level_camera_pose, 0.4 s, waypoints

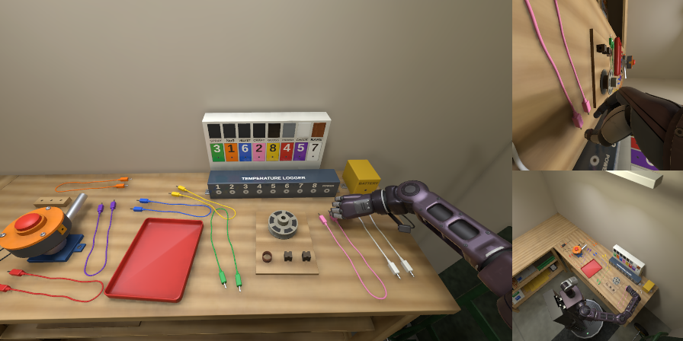R 247 508 419, -20 75 64, -95 0 -30, 13, tips 13 21 105, 13 57 105, 5 37 62, -8 34 55, -18 33 51. Base. Head 11 40. Camera 551, 0 64 77, 100 0 0
R562627355480575564405500470013t500500500i500500500m500500500r500500500l500500500 B500500500 E500500

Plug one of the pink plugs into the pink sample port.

R561635355479574564405500469013
